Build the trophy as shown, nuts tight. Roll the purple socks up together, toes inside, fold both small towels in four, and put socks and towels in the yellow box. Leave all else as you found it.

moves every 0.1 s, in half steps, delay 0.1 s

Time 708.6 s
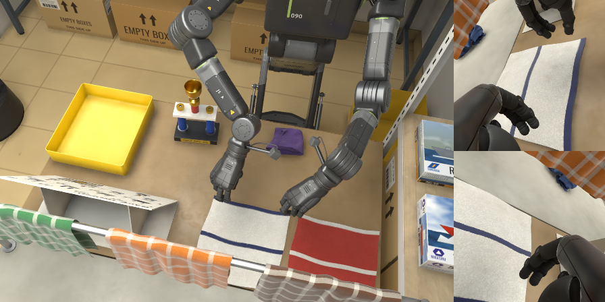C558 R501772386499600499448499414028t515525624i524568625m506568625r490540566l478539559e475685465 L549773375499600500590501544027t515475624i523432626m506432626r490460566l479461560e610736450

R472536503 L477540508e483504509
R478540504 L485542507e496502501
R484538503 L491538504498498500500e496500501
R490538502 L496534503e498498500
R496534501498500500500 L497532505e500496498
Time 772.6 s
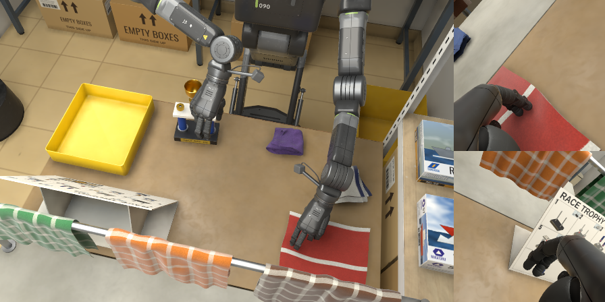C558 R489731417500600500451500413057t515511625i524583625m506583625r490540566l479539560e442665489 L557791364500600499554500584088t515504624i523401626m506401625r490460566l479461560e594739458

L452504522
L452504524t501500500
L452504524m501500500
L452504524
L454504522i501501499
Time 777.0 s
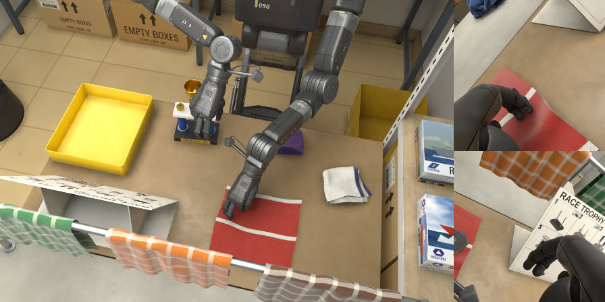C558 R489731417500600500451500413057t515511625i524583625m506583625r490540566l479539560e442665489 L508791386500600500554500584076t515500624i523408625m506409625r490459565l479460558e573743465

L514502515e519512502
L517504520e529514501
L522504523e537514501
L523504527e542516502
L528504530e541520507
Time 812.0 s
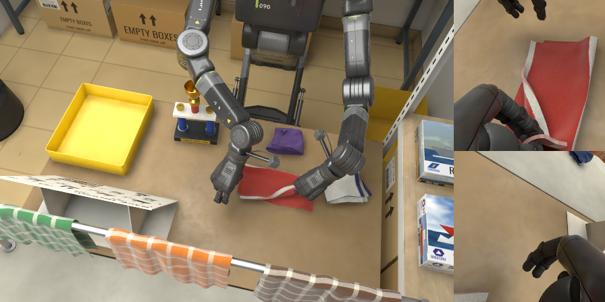C558 R502778392501599515445513417052t515513624i524581625m506581625r490540566l479539560e474710471 L560784398505595532585479548000t515464625i524449626m506451626r490457556l478458551e605746464

R475454539498494499500
R476456537498494499500
R479462534498494499500
R484470527498494499500
R488480517
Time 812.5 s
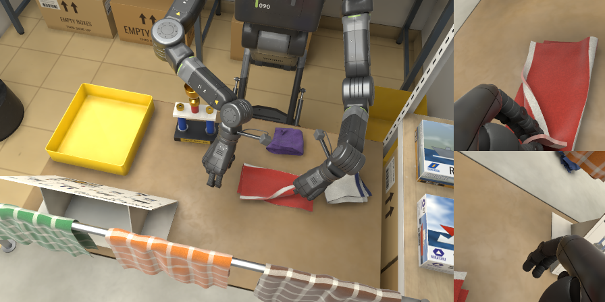C558 R496768400501599512450511414052t515513624i524581625m506581625r490540566l479539560e457705475 L560784398505595532585479548000t515464625i524449626m506451626r490457556l478458551e605746464

R494490510
hold
hold
hold
L500496502500496498500
L502498500499490496500
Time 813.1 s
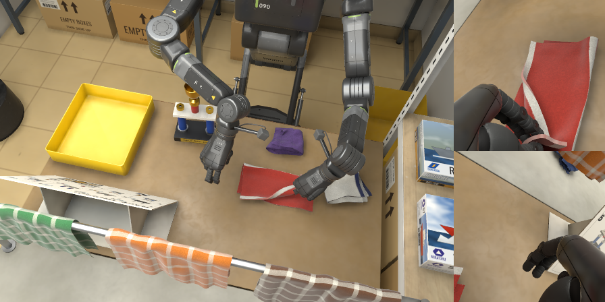C558 R495766402502599512451511414052t515513624i524581625m506581625r490540566l479539560e454703477 L560784398505595532585479548000t515464625i524449626m506451626r490457556l478458551e605746463

L504498499501480496500
L506498499501474494500
L506498499499472494500
L505498497499472494500
L505498497499470494500
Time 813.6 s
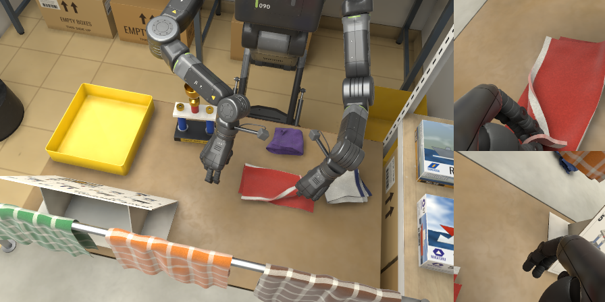C558 R495766402502599512451511414052t515513624i524581625m506581625r490540566l479539560e454703477 L561784398503594533574476563000t514464625i524450626m506451626r490457556l478458551e605748465

L505496497498470492500
L505498497498470492500
L506498499498470492500
L506498499499470494500
L505498497499470494500
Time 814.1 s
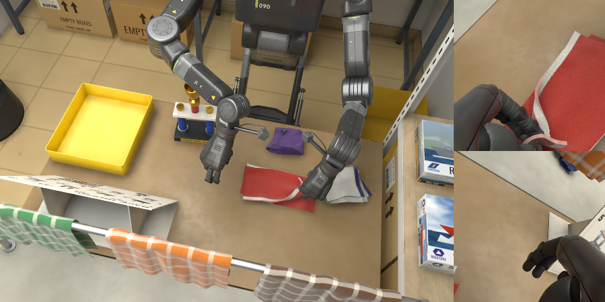C558 R495766402502599512451511414052t515513624i524581625m506581625r490540566l479539560e454703477 L562784396500595532554473580000t514463625i524450626m506451626r490457556l478458551e606751468

L505498497501470494500
L505498497500470492500
L506498499498470492500
L506498499498470492500
L504498499499470494500
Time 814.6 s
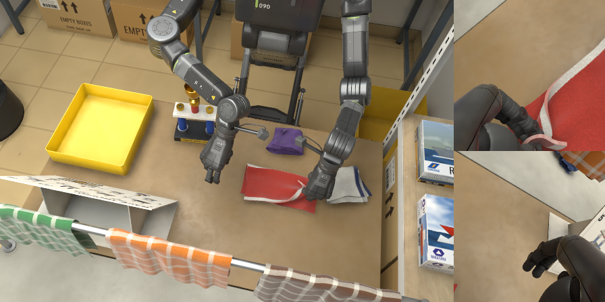C558 R495766402502599512451511414052t515513624i524581625m506581625r490540566l479539560e454703477 L564784395497595531529471591000t514463625i524450625m506451626r490457556l478458551e605752469

L503496497499470494500
L505498497499470494500
L505498497498470492500
L506498499500472492500
L506498499501470494500
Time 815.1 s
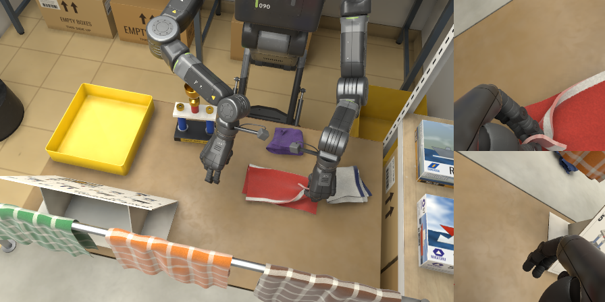C558 R495766402502599512451511414052t515513624i524581625m506581625r490540566l479539560e454703477 L565784394494596529503471596000t513463625i524450625m506450626r490457556l478458551e603753470

L505496497499470494500t506465483e495496495
L505498497499470494500e502492491
L505496497499474494500
L506498499499476494500
L502498501499482496500
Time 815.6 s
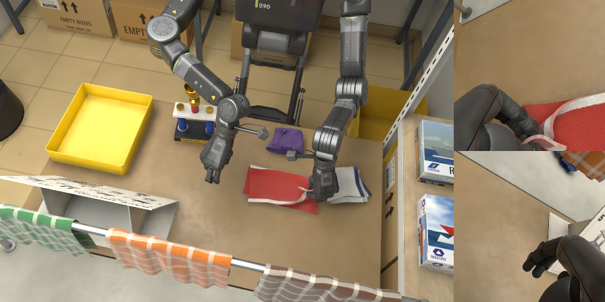C558 R495766402502599512451511414052t515513624i524581625m506581625r490540566l479539560e454703477 L566784392492596527479472594000t513463625i524450625m506450626r490457556l478458551e602752469

L500498502499488496500
L500498502
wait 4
L500498502
hold
hold
L502498501496500499500t506469486i496512494m499515491r500500501l500500501
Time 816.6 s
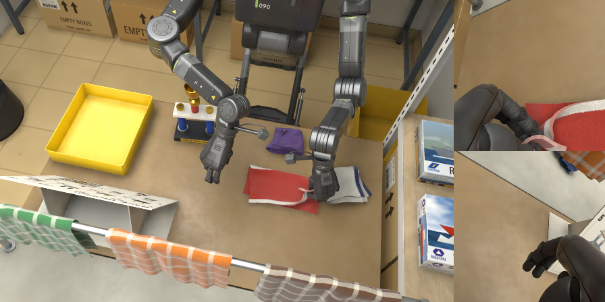C558 R495766402502599512451511414052t515513624i524581625m506581625r490540566l479539560e454703477 L567784392492596526471473592000t513463625i524450625m506450626r490457556l478458551e601753469

L501498498491500498500t504485494i499501498m500502496r500501504l500500503
L504500491489500497500t503504499i500488501m501488499r500502508l501502507
L504500483487500497500t502511500i500485500m501486499r500501505l501502504
L507500478487500497500t502514501i499484500m500484500l500501502
L506500476487500497500i499488499m500488500r500500502l500500502
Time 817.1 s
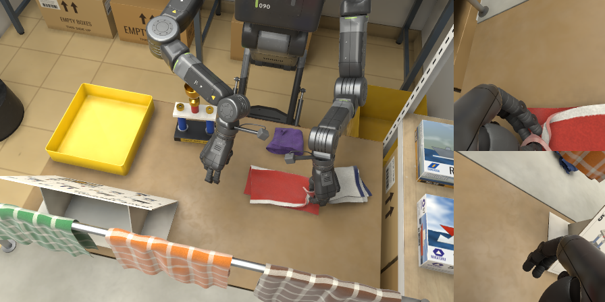C558 R495766402502599512451511414052t515513624i524581625m506581625r490540566l479539560e454703477 L567785390494598519471480593010t515465624i524440626m506440625r490459562l479460556e602753470

L506500476488500495500t500503500m500491500
L505500478489500497500i500497499r500500502
L504500481491500498500m500498500r500500502l500500501
L505502480t500493499m500501500l501501501
L504502481t501484497i500505500m500506499r500500499l501500499
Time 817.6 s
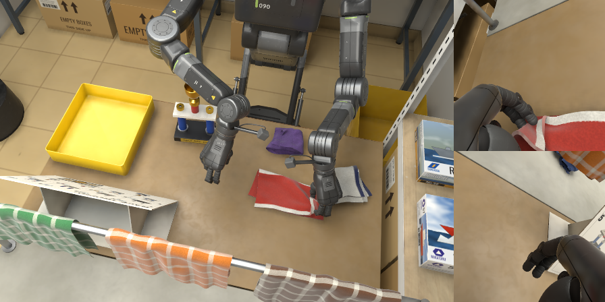C558 R495766402502599512451511414052t515513624i524581625m506581625r490540566l479539560e454703477 L569785384497599510471489595031t515474624i524427625m506428625r490459565l478460558e602753469

L504502483t502475492i499511498m500511497r500500497l501500497
L504500483t503475490i499513498m500512496
L504500483t499515503i500499501m500499502r500501502l500501502
L504500483t499511505i500497502m500497502
L504500483t499503502i500501500m500501500r500500499l500499500
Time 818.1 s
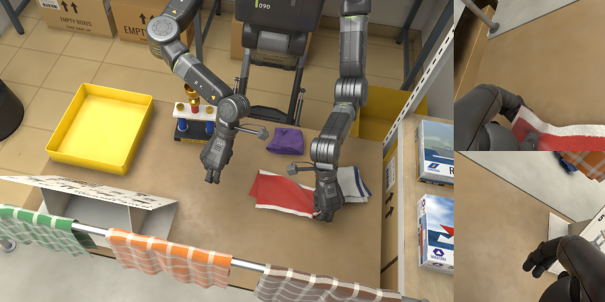C558 R495766402502599512451511414052t515513624i524581625m506581625r490540566l479539560e454703477 L570787378497599510471489595002t517454619i523436624m506438623r490460563l479461557e601750467

L503490489t500492498l501500497
L501478498t499511501i501499500m500497501r500500501l500500501
L500464502r500500502l500500502
L500456502i500497501l500500502
L500450502t500505501r500500501l500500501
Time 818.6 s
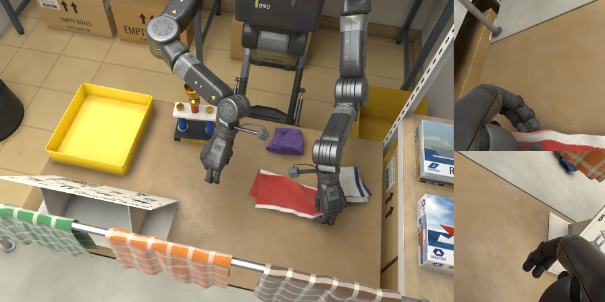C558 R495766402502599512451511414052t515513624i524581625m506581625r490540566l479539560e454703477 L571784376497599510471490595019t515469623i524434625m506434625r490460565l479461559e600748465

L500452502
L499468502
L499484502
hold
hold
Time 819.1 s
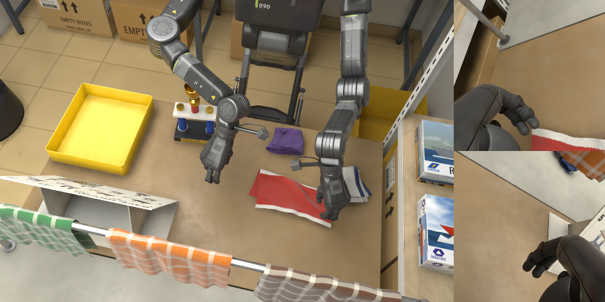C558 R495766402502599512451511414052t515513624i524581625m506581625r490540566l479539560e454703477 L571775376497599510471490595026t515474624i523433625m506433625r490460566l479461559e600746463

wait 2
R500496502
R500484502e501522506 L500486502e492488500
R500468502e507542513 L500468502e481474505
R499456502e515546519 L499452502e473462507
R499452502e525538517 L499450502e473458507
R499458502e531534517 L499456502e475460506
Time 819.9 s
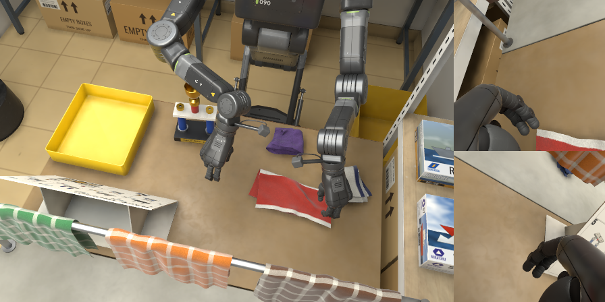C558 R496760402502599512451511414052t515513624i524581625m506581625r490540566l479539560e455709479 L571770376497599510471490595026t515474624i523433625m506433625r490460566l479461559e597742464

R499472502e535538516 L500470502e475470508
Re532540513 Le479486505
hold
hold
hold
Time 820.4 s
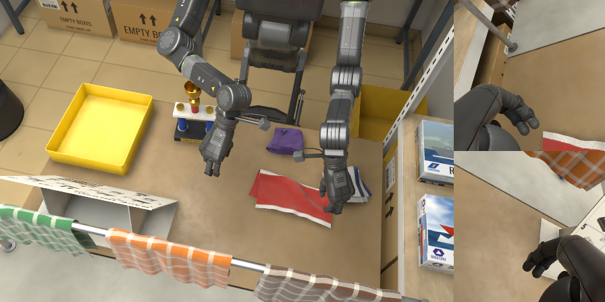C558 R495755402502599512451512414052t515513624i524581625m506581625r490540566l479539560e462718482 L571764376497599510471489595026t515474624i523433625m506433625r490460566l479461559e592736465

hold
hold
Re493486496
Re482468492
Re475454490
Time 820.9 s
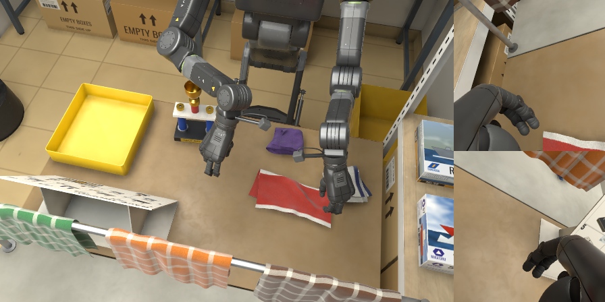C558 R496755402502599512451511414052t515513624i524581625m506581625r490540566l479539560e461717482 L571764376497599510471490595026t515474624i523433625m506433625r490460566l479461559e592736465

Re477448489
Re479446491
Re483444490
Re487442489
Re491446490
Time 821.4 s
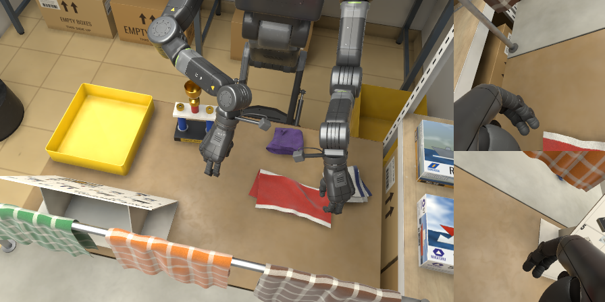C558 R495755402502599512451511414052t515513624i524581625m506581625r490540566l479539560e456704479 L571764376497599510471490595026t515474624i523433625m506433625r490460566l479461559e592736465

hold
hold
Re500494500
hold
hold
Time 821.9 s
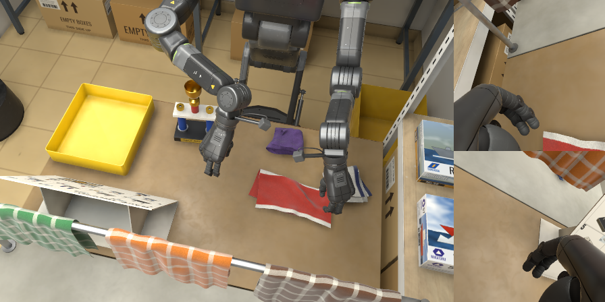C558 R495755402502599512451511414052t515513624i524581625m506581625r490540566l479539560e454697478 L571764376497599510471490595026t515474624i523433625m506433625r490460566l479461559e592736465

hold
Re501490498
Re501470496
Re502456493
Re504446493
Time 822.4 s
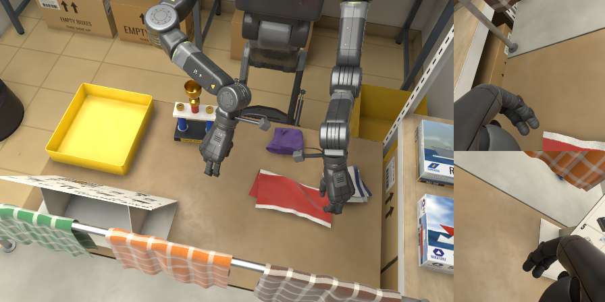C558 R495755402502599512451511414052t515513624i524581625m506581625r490540566l479539560e454694477 L571764376497599510471490595026t515474624i523433625m506433625r490460566l479461559e592736465

Re508448492
Re511446493
Re517444494
Re519450493
hold
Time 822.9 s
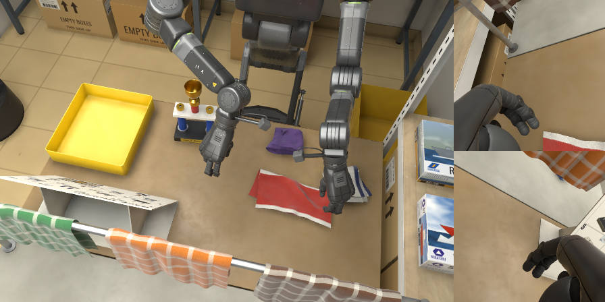C558 R495755402502599512451511414052t515513624i524581625m506581625r490540566l479539560e456681476 L571764376497599510471490595026t515474624i523433625m506433625r490460566l479461559e592736465

hold
R499496502e504494499
hold
hold
hold
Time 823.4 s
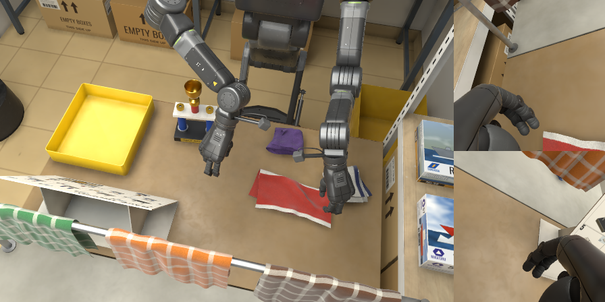C558 R495755402502599512451511414052t515513624i524581625m506581625r490540566l479539560e458676475 L571764376497599510471490595026t515474624i523433625m506433625r490460566l479461559e592736465

Rt500505500i500495500m500495500 L501500506500504500500t500505500i500494500m500495500
L500502510498512500500t500506500m500494500e519506504
Rt500505500i500495500m500495500 L502506516498520500500i500495500e537510508
Rt500507499i500497499l500500499 L502508518498524500500e547510509
Rt500501500i500499500l501500500 L503512522498528500500e545514514
R503498503t500505499i500497499m500497499 L504512524496532501500
